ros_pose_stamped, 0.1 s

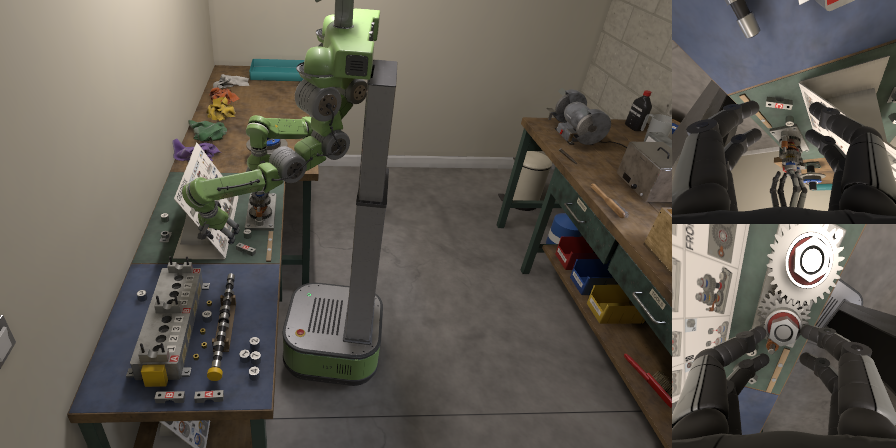R 322 36 962, 1 0 -100, -86 -52 0, 38, tips 18 -27 146, 18 27 147, -18 27 146, -18 -27 146. L 373 373 972, -9 -42 -91, 98 -21 0, 55, tips 19 36 146, 18 -36 146, -18 -35 146, -18 35 147. Base. Camera -120 1704 2023, 7 -81 -58, -99 -11 5
right_pose: {position: {x: 0.3221, y: 0.0360, z: 0.9625}, orientation: {x: -0.871, y: 0.492, z: -0.003, w: 0.001}}
right_gripper: {position: 0.0380}
right_thumb: {thumb_x: 0.0183, thumb_y: -0.0271, thumb_z: 0.1465}
right_index: {index_x: 0.0184, index_y: 0.0269, index_z: 0.1468}
right_middle: {middle_x: -0.0184, middle_y: 0.0267, middle_z: 0.1463}
right_ring: {ring_x: -0.0184, ring_y: -0.0266, ring_z: 0.1462}
left_pose: {position: {x: 0.3730, y: 0.3730, z: 0.9718}, orientation: {x: 0.760, y: 0.613, z: -0.168, w: 0.138}}
left_gripper: {position: 0.0554}
left_thumb: {thumb_x: 0.0187, thumb_y: 0.0356, thumb_z: 0.1463}
left_index: {index_x: 0.0184, index_y: -0.0358, index_z: 0.1464}
left_middle: {middle_x: -0.0184, middle_y: -0.0353, middle_z: 0.1464}
left_ring: {ring_x: -0.0184, ring_y: 0.0351, ring_z: 0.1468}
base: {forward: 0.0000, left: 0.0000, turn_left: 0.000}

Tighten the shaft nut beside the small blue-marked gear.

right_pose: {position: {x: 0.3164, y: 0.0294, z: 0.9630}, orientation: {x: -0.966, y: 0.258, z: -0.002, w: 0.001}}
right_gripper: {position: 0.0379}
right_index: {index_x: 0.0184, index_y: 0.0276, index_z: 0.1464}
right_middle: {middle_x: -0.0184, middle_y: 0.0263, middle_z: 0.1464}
right_ring: {ring_x: -0.0184, ring_y: -0.0267, ring_z: 0.1461}
left_pose: {position: {x: 0.3730, y: 0.3728, z: 0.9720}, orientation: {x: 0.760, y: 0.613, z: -0.167, w: 0.138}}
left_gripper: {position: 0.0555}
left_thumb: {thumb_x: 0.0187, thumb_y: 0.0355, thumb_z: 0.1463}
left_index: {index_x: 0.0184, index_y: -0.0355, index_z: 0.1464}
left_middle: {middle_x: -0.0184, middle_y: -0.0353, middle_z: 0.1463}
left_ring: {ring_x: -0.0184, ring_y: 0.0345, ring_z: 0.1467}
base: {forward: 0.0000, left: 0.0001, turn_left: 0.000}
